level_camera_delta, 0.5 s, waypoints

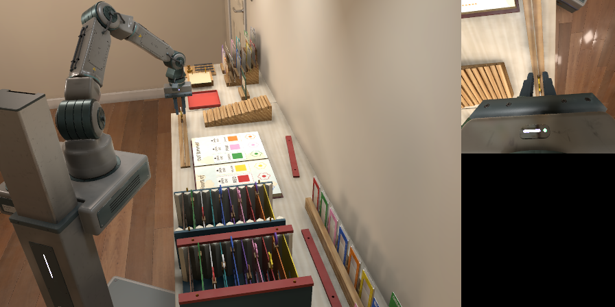R -251 767 1623, 0 100 0, -99 0 -13, 18. Base. Camera 847, -3 52 85, 100 5 0

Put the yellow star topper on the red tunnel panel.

R496533534500500500500 B500500500
